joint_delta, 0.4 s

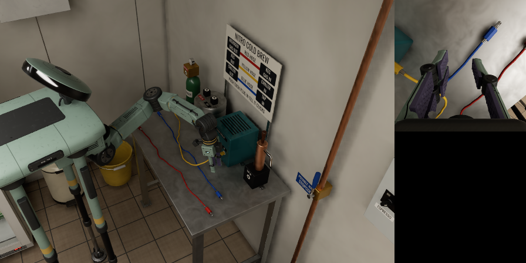R joints -14 103 76 103 -100 -91 -30, 619 -339 118, 10 -16 -98, -88 -48 -1, 36. Torso joints 579. Base. Camera -150 -1153 1328, 47 58 -67, 78 -63 0

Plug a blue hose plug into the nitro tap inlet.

R568461510468507504723500
